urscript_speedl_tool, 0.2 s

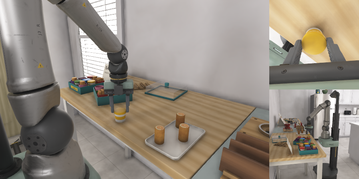R -63 287 612, 0 100 -1, 100 0 4, 50. Base. Camera 339, 0 31 95, 100 1 0

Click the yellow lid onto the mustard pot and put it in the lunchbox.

speedl(in_tool([-0.002, 0.000, -0.022, 0.00, 0.00, 0.00]), a=5)
rq_move(163)
set_base([0.000, 0.000, 0.00])
